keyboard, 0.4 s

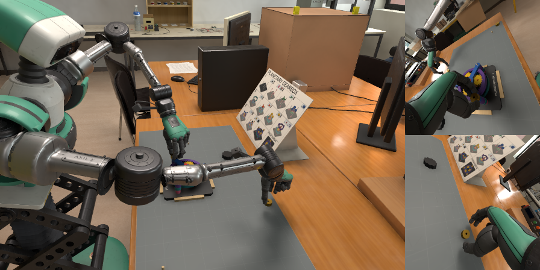R 222 595 685, 0 100 0, 57 0 82, 48, tips 15 16 124, 24 78 126, 6 78 125, -10 40 66, -22 39 60. L -93 549 839, 1 100 0, -57 0 82, 15, tips 16 -30 124, 23 -61 124, 5 -61 124, -10 -43 56, -22 -42 51. Base. Camera 1377, 1 49 87, 100 -2 0

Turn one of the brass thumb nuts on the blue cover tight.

R> x1 L> a1 r1 w2 e34 x15 thumb -1 3 2 index 1 -3 1 middle 0 -3 2
